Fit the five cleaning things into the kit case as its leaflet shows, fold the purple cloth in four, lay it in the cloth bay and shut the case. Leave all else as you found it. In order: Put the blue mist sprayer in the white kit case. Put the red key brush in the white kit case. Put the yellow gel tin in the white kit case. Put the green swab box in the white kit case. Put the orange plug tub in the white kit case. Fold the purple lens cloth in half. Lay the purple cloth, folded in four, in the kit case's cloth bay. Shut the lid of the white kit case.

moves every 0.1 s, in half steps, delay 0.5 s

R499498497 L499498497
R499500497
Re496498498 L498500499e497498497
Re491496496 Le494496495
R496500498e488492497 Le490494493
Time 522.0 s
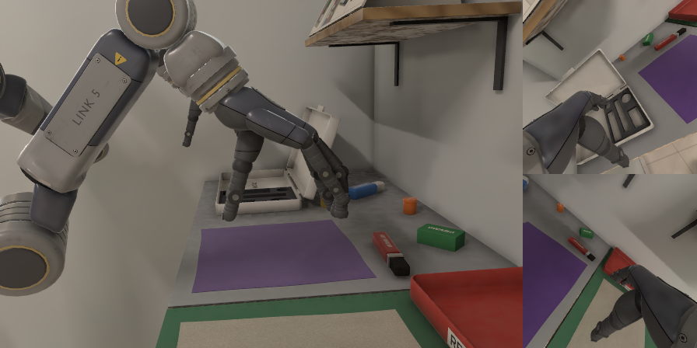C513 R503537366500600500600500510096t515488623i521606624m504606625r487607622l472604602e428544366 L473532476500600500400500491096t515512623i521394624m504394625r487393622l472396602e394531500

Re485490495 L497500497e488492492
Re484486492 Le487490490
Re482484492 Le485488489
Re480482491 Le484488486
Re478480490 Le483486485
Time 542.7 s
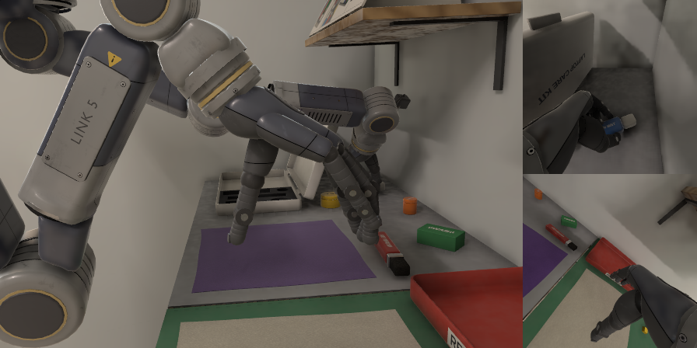C513 R506536347500600500600500506096t515488623i521606624m504606625r487607622l472604602e441550351 L557564488535590526559500419016t515476625i515433626m506457574r490460566l478461560e478512437

Lm500500497r500500497
Lm500500497r500500497
Lm500500497r500500497l500500498
hold
Lm500500497r500499497l500500498
hold
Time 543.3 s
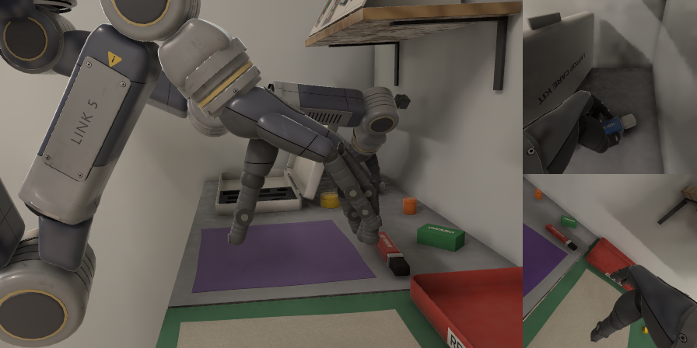C513 R506536347500600500600500506096t515488623i521606624m504606625r487607622l472604602e441550351 L557564488535590526559500419014t515475624i515435625m506456571r490460563l479461557e478512437

L494496498m500500497l500499498
hold
Lm500499498r499499499
hold
Lr499498499l500499499
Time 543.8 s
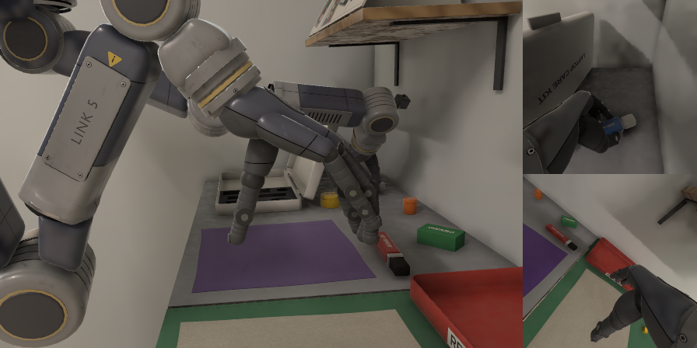C513 R506536347500600500600500506096t515488623i521606624m504606625r487607622l472604602e441550351 L557564488535590526559500419014t515474624i515435625m506456566r491460558l479461553e478512437

L497488497
L498474495
L497466475501502498500
L500464448499504497500
L501472420498506499500
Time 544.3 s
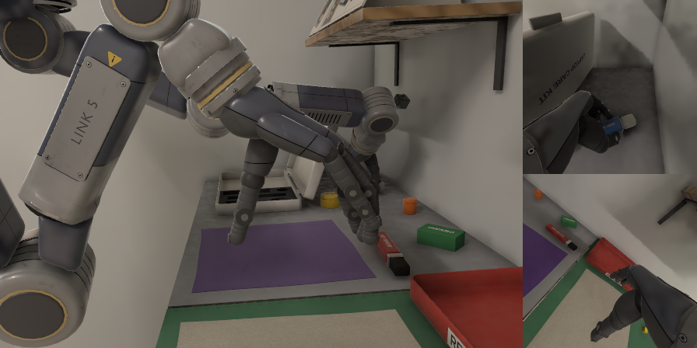C513 R506536347500600500600500506096t515488623i521606624m504606625r487607622l472604602e441550351 L556564488535590526559500419014t515474624i515435625m506455563r490459557l479460551e478513437

L499482402500506500500
L486488399501508498500e478528437
L464490405499510497500
L436490424498512499500
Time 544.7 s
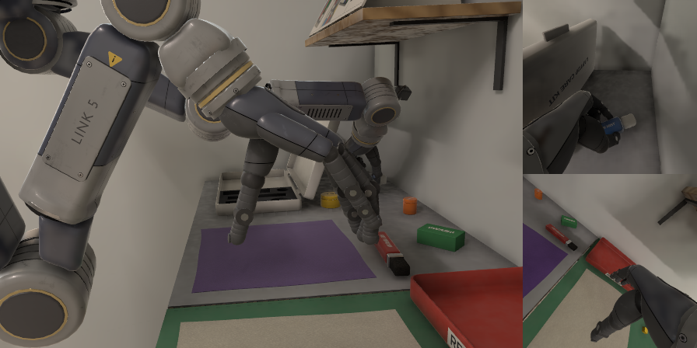C513 R506536347500600500600500506096t515488623i521606624m504606625r487607622l472604602e441550351 L557559484536590525558500418014t515474624i515435625m506455563r490458556l478459551e477514435

L416490448500514500500
L403490467500514500500
L398490475500514500500
L394492478500516500500
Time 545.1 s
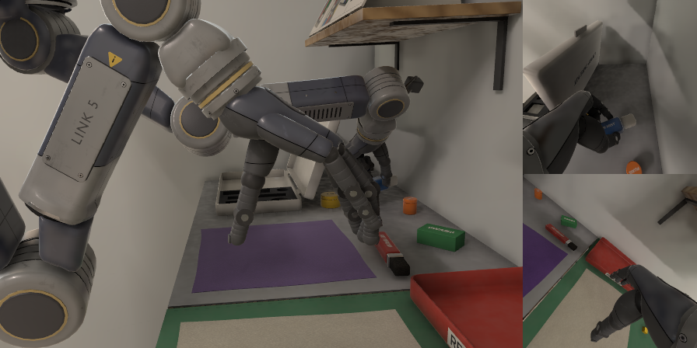C513 R506537347500600500600500506096t515488623i521606624m504606625r487607622l472604602e441550351 L555555464538589523553499415014t515474624i515435625m506455563r490458556l478459551e474518423

L393492482500516500500
L394492495502516501500
L397494518502516501500
L407498546500518500500
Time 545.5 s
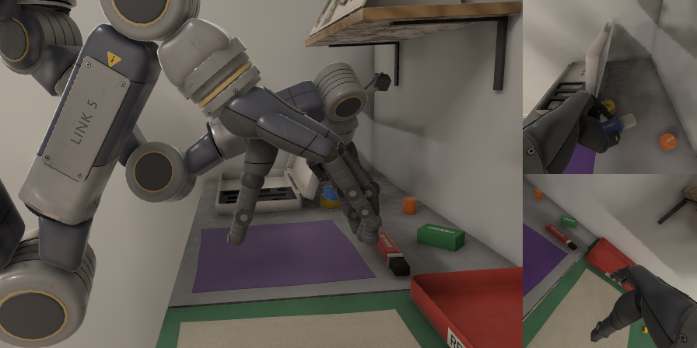C513 R506536347500600500600500506096t515488623i521606624m504606625r487607622l472604602e441550351 L537553453541589518544498410014t515474624i515435625m506455563r490458556l478459551e458535414

L426502573501518498500
L442504593503516499500
L451506599503514499500
L453506598503514499500
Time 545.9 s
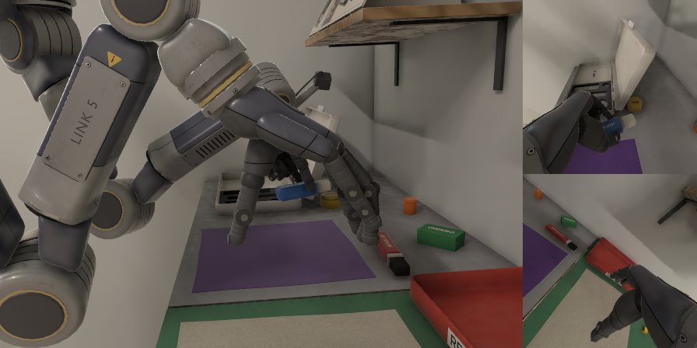C513 R506536347500600500600500506096t515488623i521606624m504606625r487607622l472604602e441550351 L515551450544589513532498405014t515474624i515435625m506455563r490458556l478459551e439549416

L453504598501514498500
L456506592502514496500
L462510582503512497500
L471516559503508499500
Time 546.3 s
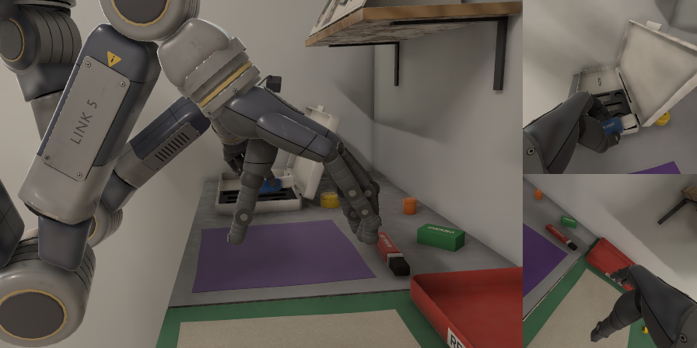C513 R506536347500600500600500506096t515488623i521606624m504606625r487607622l472604602e441550351 L500552466546589508520499402014t515474624i515435625m506455563r490458556l478459551e423556425

L484522533501504498500
L492520514
hold
hold
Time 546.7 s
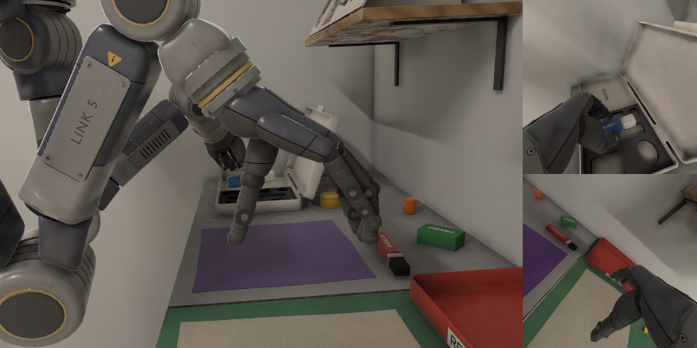C513 R506536347500600500600500506096t515488623i521606624m504606625r487607622l472604602e441550351 L490554487548588504509499400014t515474624i515435625m506455563r490458556l478459551e413557430

L499498497
hold
hold
hold
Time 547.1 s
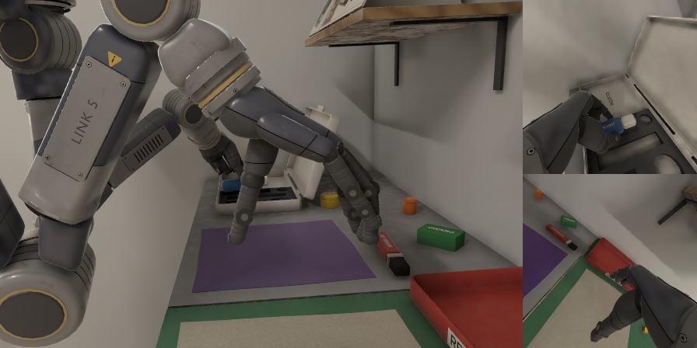C513 R506536347500600500600500506096t515488623i521606624m504606625r487607622l472604602e441550351 L488558494549587503506500400014t515474624i515435625m506455563r490458556l478459551e409558431

hold
hold
hold
L498500499
hold
hold
L501498498
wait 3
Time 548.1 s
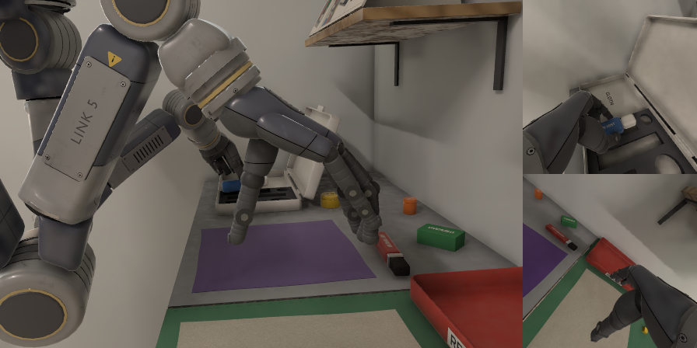C513 R506536347500600500600500506096t515488623i521606624m504606625r487607622l472604602e441550351 L488558493549587503506500400014t515474624i515435625m506455563r490458556l478459551e408558431

hold
L500500500
L503500499502498501500
L501504498
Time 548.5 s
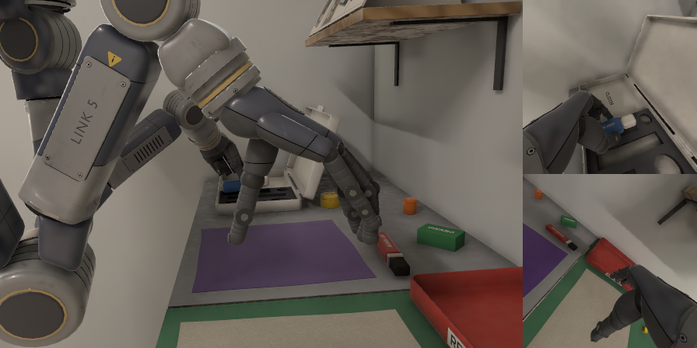C513 R506536347500600500600500506096t515488623i521606624m504606625r487607622l472604602e441550351 L488558493549587503506500400014t515474624i515435625m506455563r490458556l478459551e409558431

L499508497
L496508500
L496504500
L496504498498500504500
L498506499500500506500
L500508500500500506500
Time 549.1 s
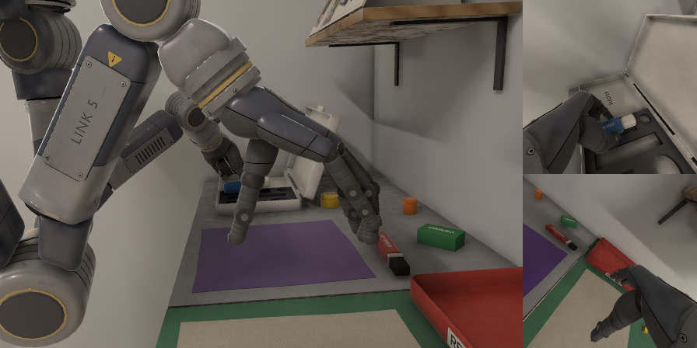C513 R506536347500600500600500506096t515488623i521606624m504606625r487607622l472604602e441550351 L489559493548588504507501400014t515474624i515435625m506455563r490458556l478459551e409558431

L503508499500500506500
L501504498
L499500497499500502500
L498500499
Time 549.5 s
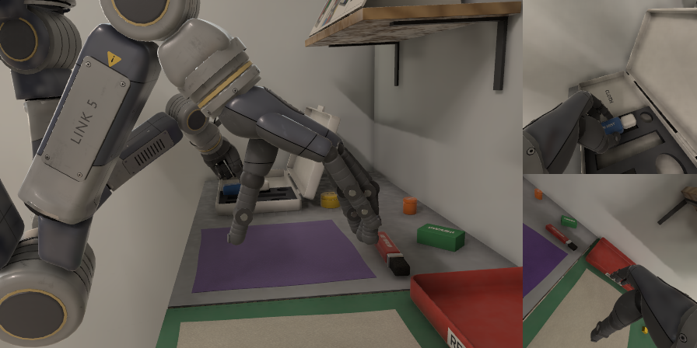C513 R506536347500600500600500506096t515488623i521606624m504606625r487607622l472604602e441550351 L488560493547588503507500400014t515474624i515435625m506455563r490458556l478459551e408558431

hold
hold
L498500499t501488498i502512497
Lt500495499i501505499
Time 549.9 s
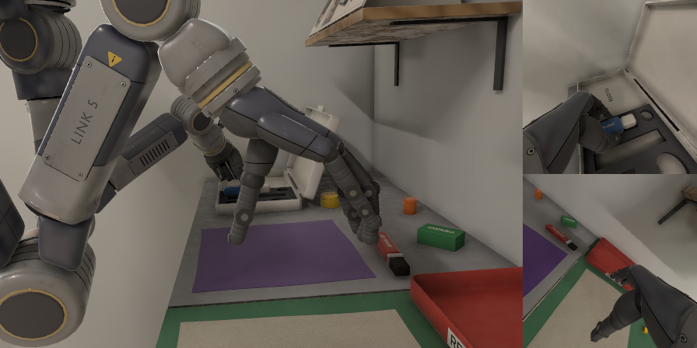C513 R506536347500600500600500506096t515488623i521606624m504606625r487607622l472604602e441550351 L489562493544590503507500400014t515474624i515435625m506455563r490458556l478459551e410558431

Lt500501500i500499500
Lt500502500i500498500
Lt500503500i500497500
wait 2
Lt499502500
L498498499t499502500
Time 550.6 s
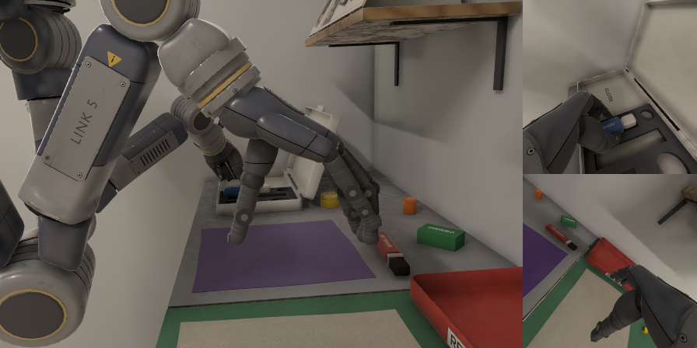C513 R506536347500600500600500506096t515488623i521606624m504606625r487607622l472604602e441550351 L489562493543590503507500400015t516475624i515434626m506455563r490458556l478459551e410557431

Lt499502500i500498500
L498496499t499502500
L498486499i499500500
L501472498t500503500i500496500m500501503r500501502l500501501
L508458486501508503500t500502500m500501506r500503503l500502505
L517452470500516504500t500501500r500502506
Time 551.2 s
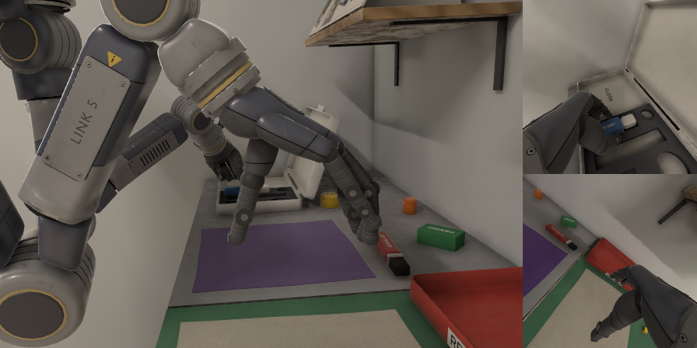C513 R506536347500600500600500506096t515488623i521606624m504606625r487607622l472604602e441550351 L488562493543590503507500400020t516478624i515431626m506455563r490458556l478459551e410558431

L526462452500524506500m500500506r500501504
L537480437501532509500m500500506r500500503
L539492432502536510500r500500502l501500502
L540496430501536509500r500500502
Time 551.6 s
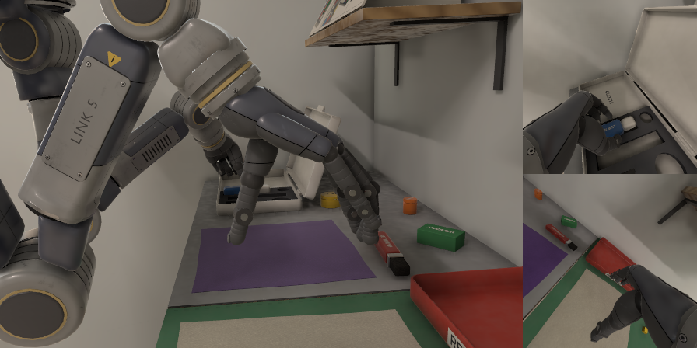C513 R506536347500600500600500506096t515488623i521606624m504606625r487607622l472604602e441550351 L489558493543590503506500400023t515480624i515428626m506456564r490458557l478459551e413557430

L542496431501536509500r500500502
L542496431503534508500r500500502l500500502e523494486
L542498431503534508500r500500502
L540496430503536508500r500500502
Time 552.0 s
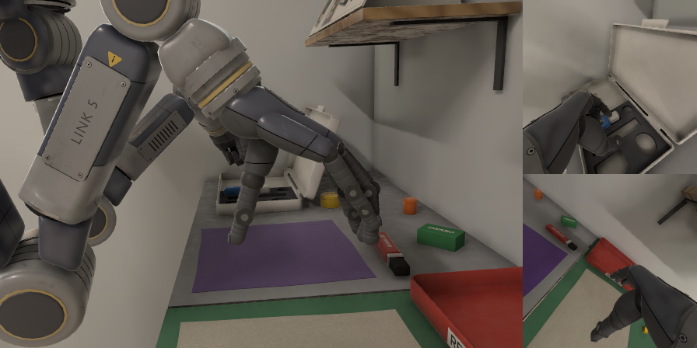C513 R506536347500600500600500506096t515488623i521606624m504606625r487607622l472604602e441550351 L495552482537593495486501401025t515481624i515426625m506457572r490460562l478461556e420557429

L539496432505536509500l501500501
L542496431506536507500
L542496431506536507500
L540496430506534507500
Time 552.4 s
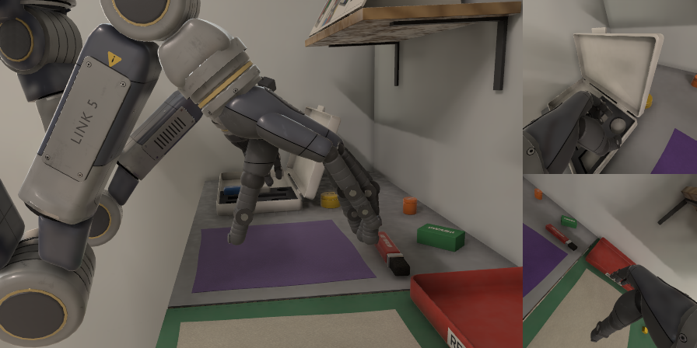C513 R506536347500600500600500506096t515488623i521606624m504606625r487607622l472604602e441550351 L504551466529595488461501408025t515481624i515426626m506456574r490460564l478461558e424556428

L540496430506534507500
L540496430507536505500
L540496430507536505500
L540496430507536505500
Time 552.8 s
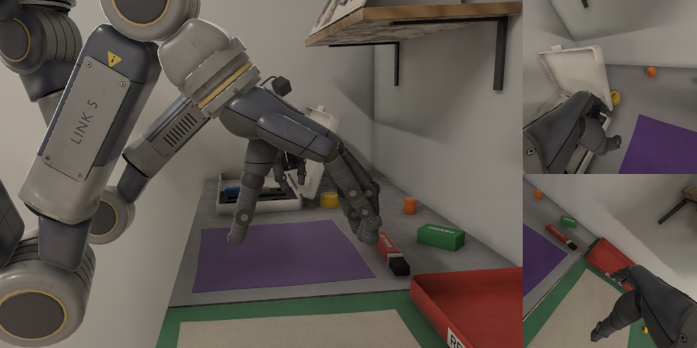C513 R506536347500600500600500506096t515488623i521606624m504606625r487607622l472604602e441550351 L513551451519597485437501422025t515481624i515426626m506456574r490460566l479461559e430554425

L541496428507536503500
L541496428507534503500
L538496429509534504500
L538496429510536502500
